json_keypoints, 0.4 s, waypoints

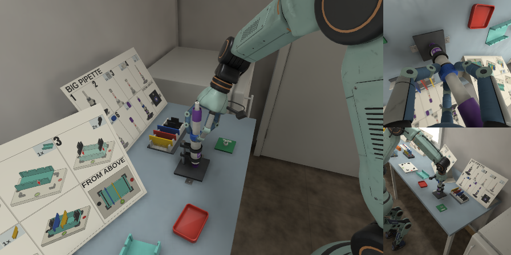R 370 -271 152, 30 35 -89, 58 67 46, 34, tips 0 -23 145, 23 11 146, -22 13 146. Camera 246 235 574, 22 -77 -61, -96 -28 1
{"arm": {"points": [334.3, -312.8, 258.9, 354.9, -288.9, 140.0, 386.0, -253.0, 164.7], "thumb": [0.0, -23.0, 145.1], "index": [23.1, 11.3, 145.6], "middle": [-22.5, 12.5, 145.9]}}

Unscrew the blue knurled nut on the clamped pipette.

{"arm": {"points": [384.2, -327.5, 259.8, 378.4, -289.5, 144.5, 372.9, -255.5, 162.5], "thumb": [0.0, -11.1, 140.1], "index": [2.9, 4.9, 136.5], "middle": [-3.0, 4.3, 136.7]}}
